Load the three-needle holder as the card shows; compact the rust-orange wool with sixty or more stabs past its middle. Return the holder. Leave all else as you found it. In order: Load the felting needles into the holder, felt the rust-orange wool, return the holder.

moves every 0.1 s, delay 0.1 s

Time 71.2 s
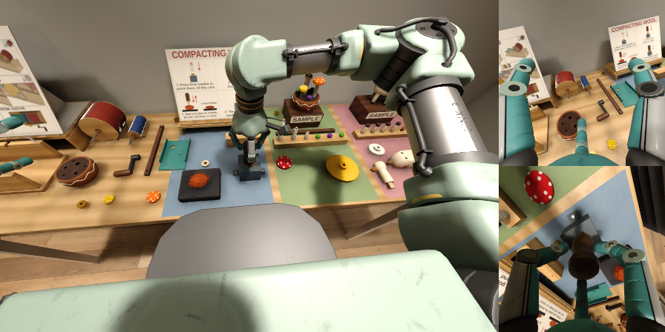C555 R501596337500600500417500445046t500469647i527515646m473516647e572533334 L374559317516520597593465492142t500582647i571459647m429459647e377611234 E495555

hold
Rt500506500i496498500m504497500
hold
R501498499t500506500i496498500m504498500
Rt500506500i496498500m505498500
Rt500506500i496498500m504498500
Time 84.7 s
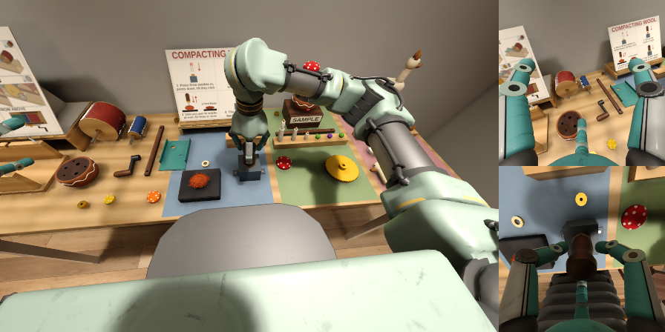C555 R501597337500600500590500457047t500468646i528516647m473515646e569557336 L374559317516520597593465492142t500582647i571459647m429459647e378611233 E495555

R501499499500462500500
R501499499500483500500
hold
hold
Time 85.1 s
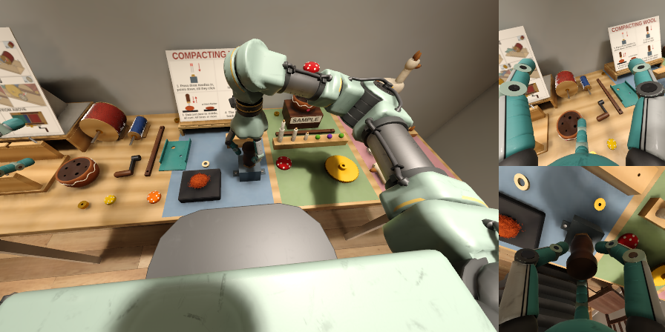C555 R501598337500600500600500499047t500468646i528516647m473515646e568558336 L374560317516520597593465492142t500582647i571459647m429459647e378611233 E495555

hold
Rt500504500i496498500m503498500
Rt500505500m504498500
Ri496498500
Rt500505500i496497500m504498500
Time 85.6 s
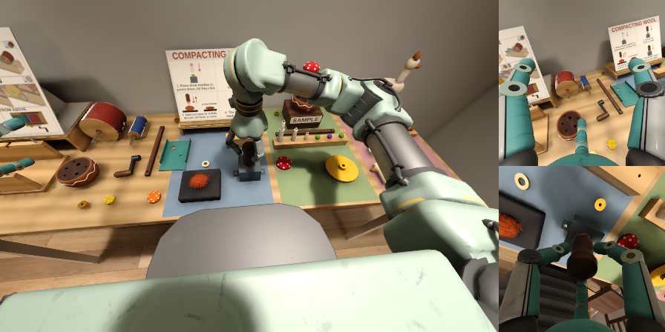C555 R501598337500600500600500500040t500472646i524514647m476514646e568558336 L374560317516520597593465492142t500582647i571459647m429459647e378611233 E495555

Rt500504500i496497500
Rt500505500i496497500m504498500
Rt500501500i499500500m501500500
Rt500509496i487493494m512493495
Rt500519490i475486485m524486486
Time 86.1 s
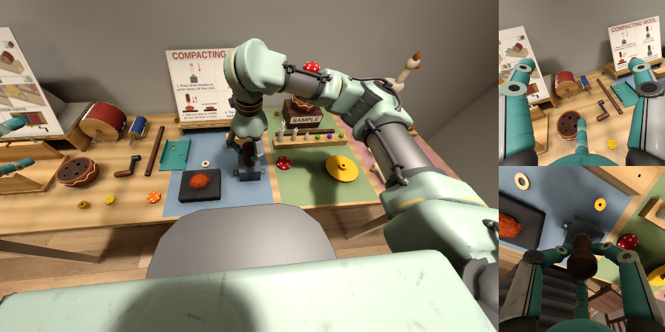C555 R501598337500600500600500500034t500476647i522512647m478513647e568558336 L374560317516520597593465492142t500582647i571459647m429459647e378611233 E495555

Rt500526486i468482478m532481479
R501499499500503500500m531482479
R501499499500522500500t500524487
R502500500500545500500m530482480
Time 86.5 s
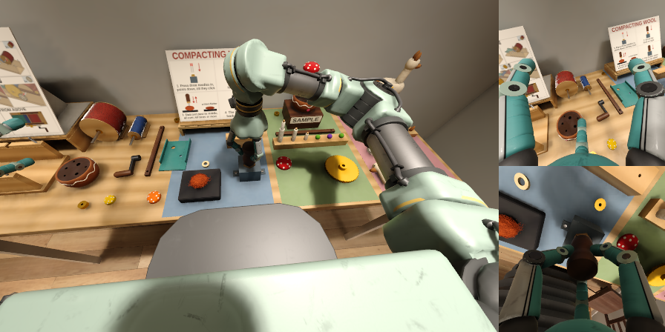C555 R501598337500600500600500499029t500478646i520511646m480512646e568558336 L374560317516520597593465492142t500582647i571459647m429459647e378611233 E495555

R502500500500563500500
R502500500500570500500
R502499500500572501500e504475499
R502499500500572501500
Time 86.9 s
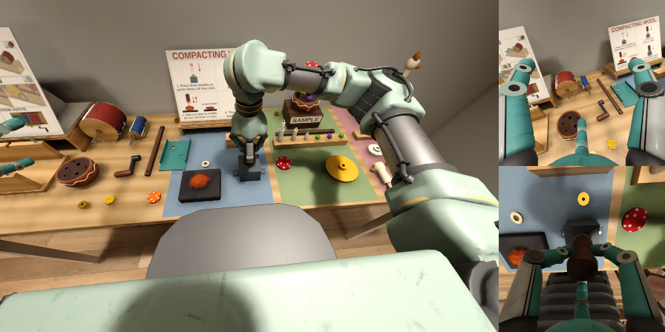C555 R501598337500600500583500444029t500478645i519511646m480512646e570551336 L374560317516520597593465492142t500582647i571459647m429459647e378611233 E495555

R502499500500572500500
R502499500500572500500
R502499500500572500500
R502499500500572500500
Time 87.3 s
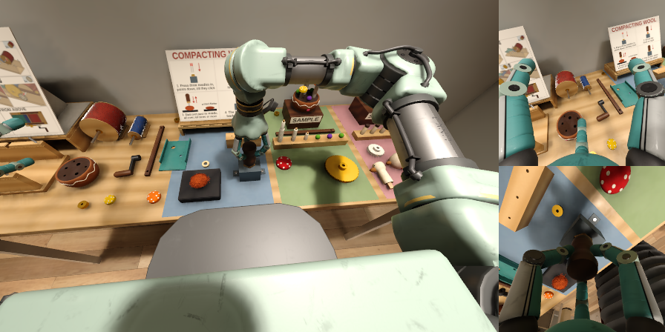C555 R501598337500600500516500401029t500479645i519511646m480512646e571542335 L374560317516520597593465492142t500582647i571459647m429459647e378611233 E495555

R502499500500572500500
R502499500500573500500e498472494
R502499499500573500500
R502499499500572500500
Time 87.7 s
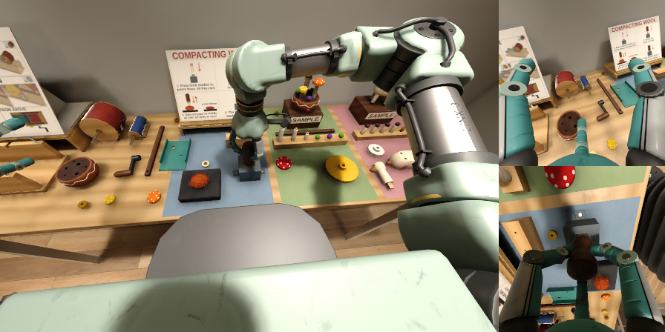C555 R501598337500600500438500421029t500479645i519511646m480512646e571531334 L374560317516520597593465492142t500582647i571459647m429459647e378611234 E495555

R502499499500572500500
R501499499500572500500
R501499498500572500500
R501500498500572500500
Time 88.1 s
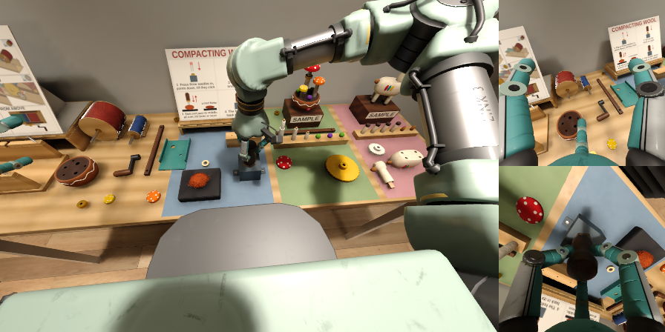C555 R502597337500600500400500492029t500479645i519511646m480512646e570521331 L374559317516520597593465492142t500582647i571459647m429459647e377611234 E495555

R501500498500572500500
R501499499500572500500
R501499499500573500500
R501499499500571500500
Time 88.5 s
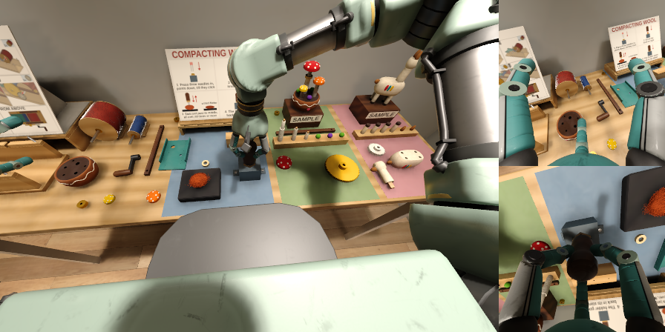C555 R501597337500600500426500567029t500479645i520511646m480512646e566511327 L374559317516520597593465492142t500582647i571459647m429459647e377611234 E495555

R501499499500564500500
R501499499500554500500t500523488i468485480m527479480e488486493
R500499499500544500500i466487480e493494497
R501499499500535500500i464491480m523474481
